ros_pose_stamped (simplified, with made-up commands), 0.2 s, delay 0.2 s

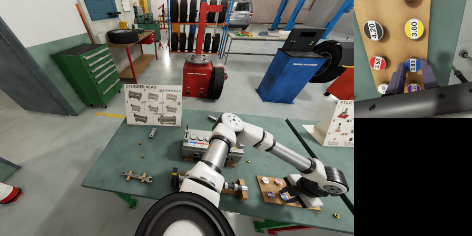R 464 -469 836, 1 1 -100, -98 -21 -1, 28. Base. Camera 251 12 1478, 71 10 -69, 14 -99 0
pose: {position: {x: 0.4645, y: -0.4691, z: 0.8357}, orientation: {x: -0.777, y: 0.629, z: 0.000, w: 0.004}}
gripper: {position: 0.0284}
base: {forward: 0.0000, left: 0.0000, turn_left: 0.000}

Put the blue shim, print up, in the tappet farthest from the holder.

pose: {position: {x: 0.4820, y: -0.4302, z: 0.8712}, orientation: {x: -0.855, y: 0.519, z: -0.001, w: 0.005}}
gripper: {position: 0.0004}
base: {forward: 0.0000, left: -0.0001, turn_left: 0.000}
